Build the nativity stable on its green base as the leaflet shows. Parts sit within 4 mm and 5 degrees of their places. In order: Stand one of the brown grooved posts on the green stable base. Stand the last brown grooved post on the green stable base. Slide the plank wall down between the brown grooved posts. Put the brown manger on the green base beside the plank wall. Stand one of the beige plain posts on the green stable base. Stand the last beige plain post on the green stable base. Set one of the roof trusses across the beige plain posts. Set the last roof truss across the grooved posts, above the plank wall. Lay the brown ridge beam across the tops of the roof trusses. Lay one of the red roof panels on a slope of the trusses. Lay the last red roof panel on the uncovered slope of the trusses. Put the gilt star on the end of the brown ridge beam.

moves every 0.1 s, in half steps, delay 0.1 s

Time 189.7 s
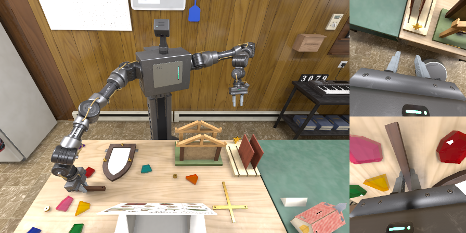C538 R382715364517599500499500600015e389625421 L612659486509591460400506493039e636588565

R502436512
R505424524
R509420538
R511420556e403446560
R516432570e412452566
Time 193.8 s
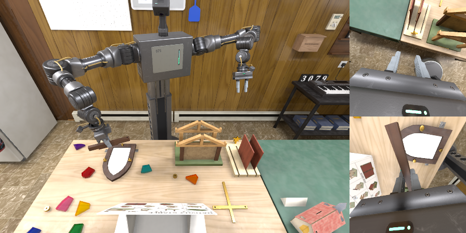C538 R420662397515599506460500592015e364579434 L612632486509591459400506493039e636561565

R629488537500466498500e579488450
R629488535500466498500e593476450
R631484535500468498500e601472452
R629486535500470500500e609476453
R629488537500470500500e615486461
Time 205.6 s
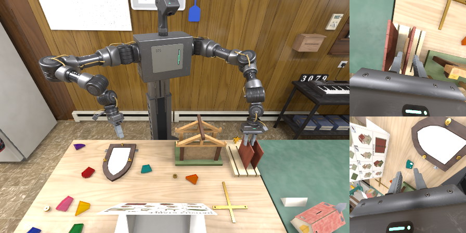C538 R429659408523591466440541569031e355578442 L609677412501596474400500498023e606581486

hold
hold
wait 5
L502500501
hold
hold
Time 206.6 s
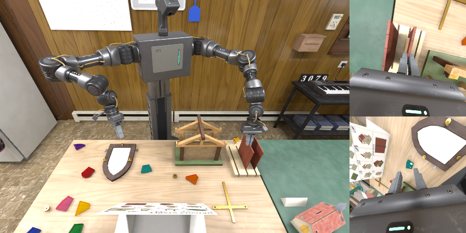C538 R429659408523591466440541569031e355578442 L610677412501596474400500498005e606581486

L500476500
L500450500
L501420498
L500408500
L500400500
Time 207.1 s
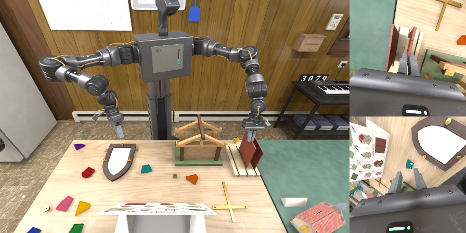C538 R429659408523591466440541569031e355578442 L610664412501596474400500498005e607573488

L499400502
L499402502
L501400498
L500402500
L500402500
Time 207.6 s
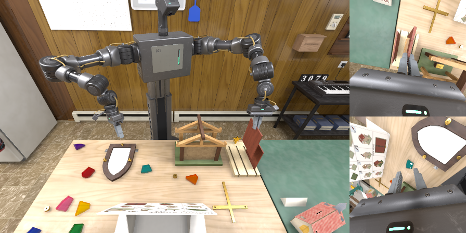C538 R429659408523591466440541569031e355578442 L610640412501596474400500498005e607558491

L497402500
L496406499499498502500
L491422498495494509500
L485438496491490518500
L478460496484484531500
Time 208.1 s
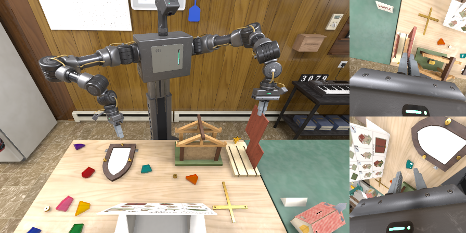C538 R429659408523591466441541569031e355578442 L608619411496596471400494494005e606547494

L471480495481480538500
L468494498478478544500e567538560
L463500502477476546500e568548563
L461504508476474547500
L459508511478474548500
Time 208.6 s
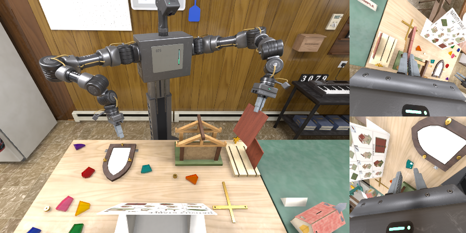C538 R429659408523591466440541569031e355578442 L601617411474585454409463482005e617553504

L459512516480474548500
L458516521480474548500
L459522526482474549500
L458526531483472548500
L459530534486472547500
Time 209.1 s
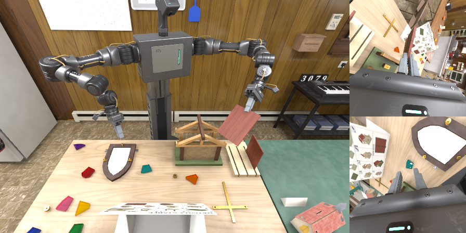C538 R429659408523591466440541569031e355578442 L590621416457559432441424472005e633577525

L456534540486470547500
L458540544486470547500
L458542548487470546500e508572562
L458548551490468545500e501572554
L457552552490466545500e496574548
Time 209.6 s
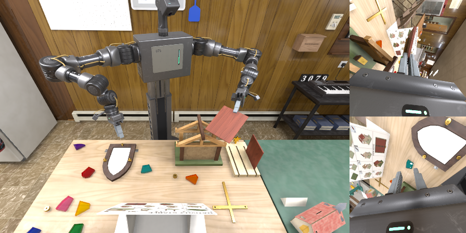C538 R429659408523591466440541569031e355578442 L580631427459534415482406471005e636595541

L457558555491462544500
R500500500 L459558556494460541500
L460556555493460538500
L460558555493458535500
L464556550493454532500
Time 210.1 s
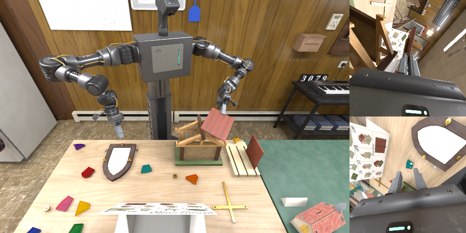C538 R429659408523591466440541569031e355578442 L570644439479519404520405476005e632613547

L464554546494450531500
L470548535493450525500
L470544525494452521500
L473540512495460514500e357626508
L474538500495470509500e376594513
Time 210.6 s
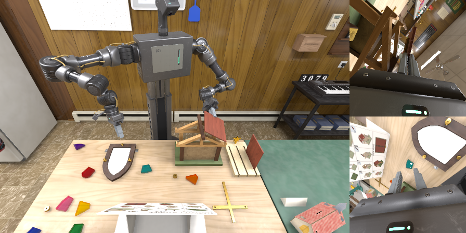C538 R429659408523591466440541569031e355578442 L562658449517515403548412495005e601656550

L484528495495482504500e418556515
L492518494496492502500e457528512
L498508496
hold
hold
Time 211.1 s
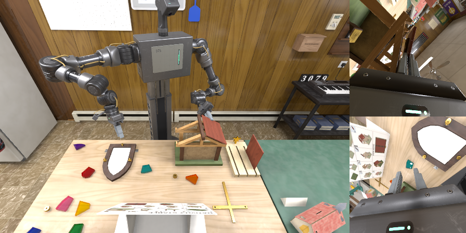C538 R429659408523591466440541569031e355578442 L560662448525513404550414501005e589664552

hold
hold
L500500500
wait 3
L500500500
L500502500
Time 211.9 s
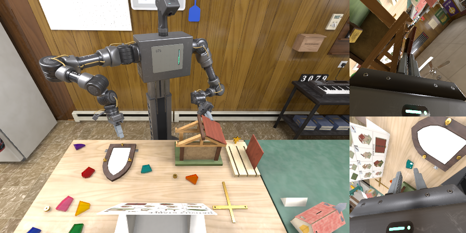C538 R429659408523591466440541569031e355578442 L560663448524513404550413501005e589663552

L498506499
L497508500
L497508500
L499508502
L500508500
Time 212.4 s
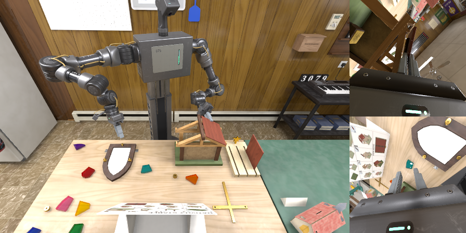C538 R429659408523591466440541569031e355578442 L559664448524513404550413501005e589664552

L500510500
L500510500
L500510500
L500510500
L502512501
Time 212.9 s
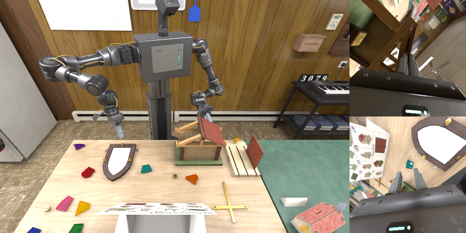C538 R429659408523591466440541569031e355578442 L559667447524513404550413501005e589664553

hold
L502504501
hold
hold
L500502500500500500516
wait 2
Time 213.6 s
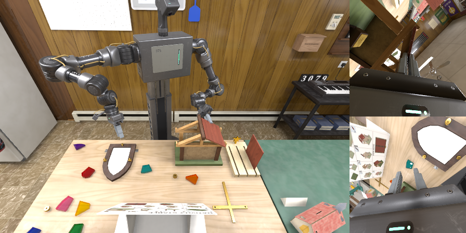C538 R429659408523591466440541569031e355578442 L559668448524513404550413501010e589664553

hold
hold
hold
L495496516500500500508
L491494534e487508536
L487494553e477512558
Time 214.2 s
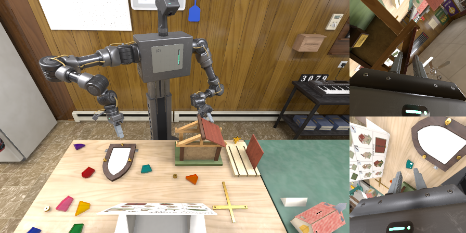C538 R429659408523591466440541569031e355578442 L559668449524513404550413501029e588664556

L487490559501502498500
L489488553504506495500
L496484538506510489500
L507480513512520481500
L518476494517528475500
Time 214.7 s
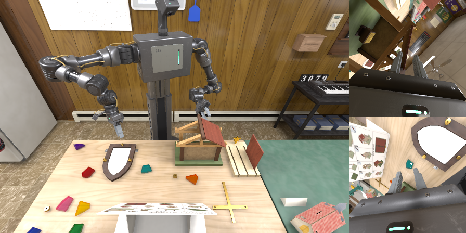C538 R429659408523591466440541569031e355578442 L557665461520515403546411496029e591662566

L528472476519534469500
L535474469520538468500
L541474464521540466500
L546476460523538467500
L550478458524538466500
